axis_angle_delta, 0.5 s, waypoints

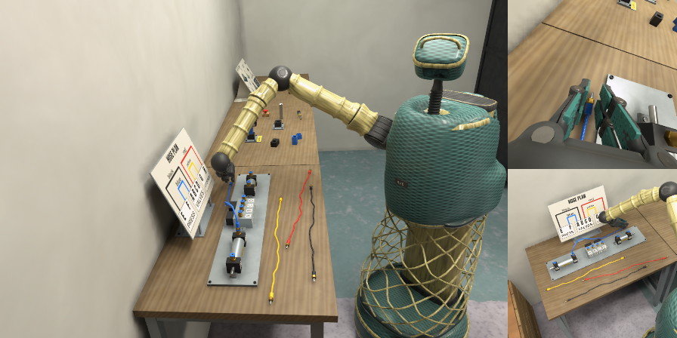R 659 -630 925, -42 -57 -70, -80 60 -1, 20. Base. Camera 1358 813 1793, -45 -77 -46, -84 54 -8

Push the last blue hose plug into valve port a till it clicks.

position: 2.2 -1.6 -0.2; rotation: -0.98 -0.19 0.00 0.5
base: 0.0 0.0 0.0
